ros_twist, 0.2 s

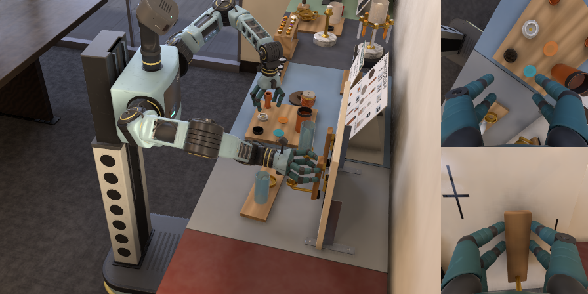R 615 -183 985, 99 -14 -1, -14 -99 0, 33, tips 19 -19 128, 19 30 132, -19 30 132, -19 -20 130. L 420 232 931, 0 0 -100, 84 54 0, 64, tips 19 40 131, 19 -40 131, -19 -39 131, -19 40 131. Base. Camera 526 -1338 1950, -14 77 -62, 98 18 0

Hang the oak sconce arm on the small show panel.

right_twist: {linear: {x: 0.022, y: -0.003, z: -0.006}, angular: {x: 0.01, y: -0.03, z: -0.01}}
right_gripper: {position: 0.018}
right_thumb: {thumb_x: 0.000, thumb_y: 0.000, thumb_z: 0.000}
right_index: {index_x: 0.000, index_y: 0.000, index_z: 0.000}
right_middle: {middle_x: 0.000, middle_y: 0.000, middle_z: 0.000}
right_ring: {ring_x: 0.000, ring_y: 0.000, ring_z: -0.005}
left_twist: {linear: {x: 0.000, y: 0.000, z: 0.000}, angular: {x: 0.00, y: 0.00, z: 0.00}}
left_gripper: {position: 0.064}
left_thumb: {thumb_x: 0.000, thumb_y: 0.000, thumb_z: 0.000}
left_index: {index_x: 0.000, index_y: 0.000, index_z: 0.000}
left_middle: {middle_x: 0.000, middle_y: 0.000, middle_z: 0.000}
left_ring: {ring_x: 0.000, ring_y: 0.000, ring_z: 0.000}
cmd_vel: {linear: {x: 0.000, y: 0.000}, angular: {z: 0.00}}
